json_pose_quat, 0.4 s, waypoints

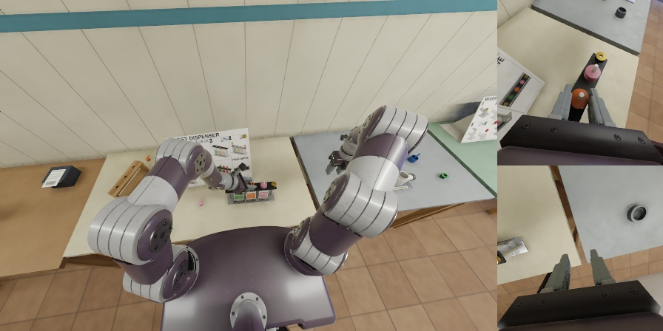R 368 -456 1068, 0 1 -100, -10 -99 -1, 38. L 393 -76 992, 21 -68 -70, -96 -29 0, 32. Base. Camera 13 -12 1714, 56 -8 -82, -14 -99 0
{"right": {"position": [0.368, -0.456, 1.068], "rotation": [0.003, -0.999, 0.052, 0.001], "gripper": 0.038}, "left": {"position": [0.393, -0.076, 0.992], "rotation": [0.230, 0.740, -0.550, 0.311], "gripper": 0.032}, "base": [0.000, 0.000, 0.000]}

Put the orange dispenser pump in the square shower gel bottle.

{"right": {"position": [0.368, -0.455, 1.068]}, "left": {"position": [0.393, -0.076, 0.990], "rotation": [0.230, 0.740, -0.550, 0.310], "gripper": 0.047}}
